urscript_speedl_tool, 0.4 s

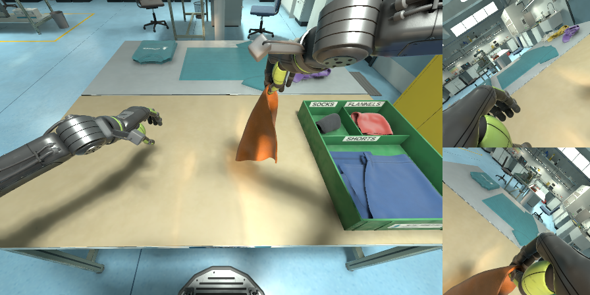R 122 258 398, -3 98 19, -13 -19 97, 0, tips 16 48 121, 20 58 126, 4 54 124, -13 50 122, -27 53 109. L -210 415 412, 18 93 31, -19 34 -92, 50, tips 15 -15 125, 21 -79 125, 4 -80 126, -13 -80 121, -27 -81 109. Base. Head 0 50. Camera 1439, 0 77 64, 100 0 0

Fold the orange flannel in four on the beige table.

speedl(in_tool([0.015, 0.020, -0.026, 0.01, -0.04, 0.21]), a=5) # right
rq_move(255) # right
set_thumb([0.000, 0.000, 0.000]) # right
set_index([0.000, 0.000, 0.000]) # right
set_middle([0.000, 0.000, 0.000]) # right
set_ring([0.000, 0.000, 0.000]) # right
set_little([0.000, 0.000, 0.000]) # right
speedl(in_tool([0.049, 0.007, -0.016, 0.04, 0.34, -0.21]), a=5) # left
rq_move(125) # left
set_thumb([0.000, 0.000, 0.000]) # left
set_index([0.000, 0.000, 0.000]) # left
set_middle([0.000, 0.000, 0.000]) # left
set_ring([0.000, 0.000, 0.000]) # left
set_little([0.000, 0.000, 0.000]) # left
set_base([0.000, 0.000, 0.000])
set_head([0.00, 0.00])
